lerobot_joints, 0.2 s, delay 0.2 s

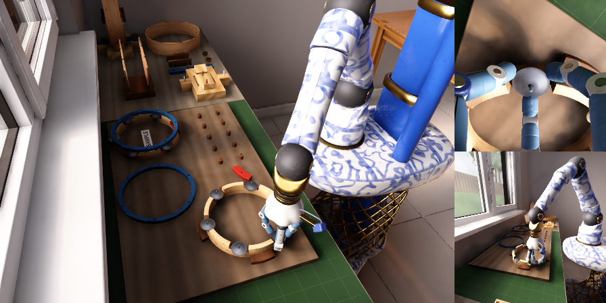R joints -33 30 9 111 -7 40 45, 391 279 53, 0 0 -100, 100 2 0, 33, tips 0 -25 147, 21 13 147, -21 12 147. Torso joints 443. Base. Camera 667 697 758, -23 -71 -67, -95 30 1
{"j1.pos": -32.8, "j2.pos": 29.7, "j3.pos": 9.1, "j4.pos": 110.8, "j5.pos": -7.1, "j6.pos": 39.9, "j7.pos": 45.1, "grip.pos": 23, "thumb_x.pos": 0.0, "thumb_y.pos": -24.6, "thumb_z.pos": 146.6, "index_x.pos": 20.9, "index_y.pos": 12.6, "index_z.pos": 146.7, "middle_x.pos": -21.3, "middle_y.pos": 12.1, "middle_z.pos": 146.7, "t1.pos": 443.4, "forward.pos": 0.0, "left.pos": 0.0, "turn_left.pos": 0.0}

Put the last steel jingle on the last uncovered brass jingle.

{"j1.pos": -32.0, "j2.pos": 27.3, "j3.pos": 9.5, "j4.pos": 109.4, "j5.pos": -6.4, "j6.pos": 43.6, "j7.pos": 44.1, "grip.pos": 28, "thumb_x.pos": 0.0, "thumb_y.pos": -28.9, "thumb_z.pos": 146.8, "index_x.pos": 23.7, "index_y.pos": 15.0, "index_z.pos": 146.8, "middle_x.pos": -23.7, "middle_y.pos": 13.3, "middle_z.pos": 146.9, "t1.pos": 443.4, "forward.pos": 0.0, "left.pos": 0.1, "turn_left.pos": 0.0}
